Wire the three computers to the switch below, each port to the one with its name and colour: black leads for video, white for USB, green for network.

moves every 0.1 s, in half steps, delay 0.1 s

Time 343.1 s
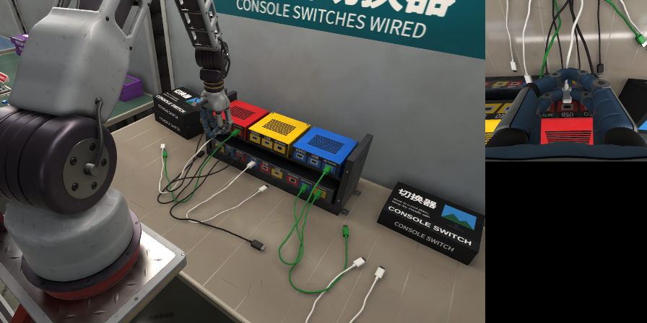C536 R480626468502600501421501561000t518498646i518506648m482513646r482488646e460489412

R506500506
R506500506
R504500505
R503500507
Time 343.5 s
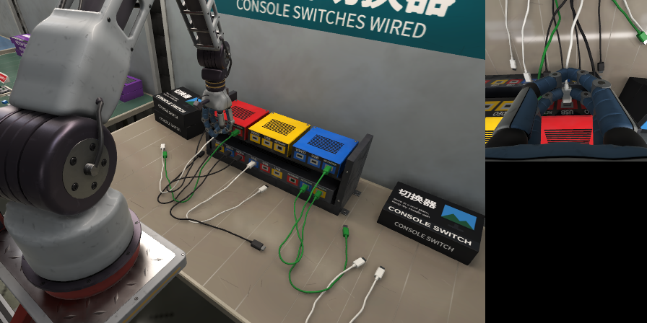C536 R481626469502600500421501562000t518498646i518506648m482513646r482488646e460490413

R504500508500500500500
hold
hold
hold
R504496505
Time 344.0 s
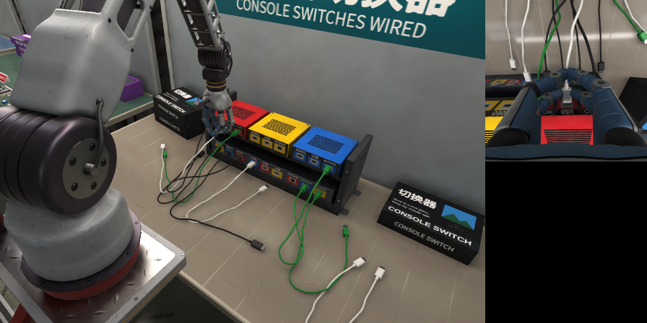C536 R481626470501600500421501562000t518498646i518506648m482513646r482488646e461490413

R504494508
R506494509
R506496509
hold
